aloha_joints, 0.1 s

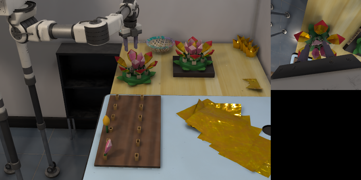R joints 17 95 -91 103 94 -89 -46, 655 285 153, 0 -1 -100, 75 66 0, 45. Torso joints 602. Base. Camera 999 -1337 942, -17 83 -54, 98 18 -3
[0.293, 1.655, -1.583, 1.793, 1.649, -1.546, -0.799, 0.41, 0.602, 0.000, 0.000, 0.000]

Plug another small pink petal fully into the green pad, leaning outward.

[0.295, 1.655, -1.577, 1.796, 1.648, -1.544, -0.797, 0.41, 0.603, 0.000, 0.000, 0.000]
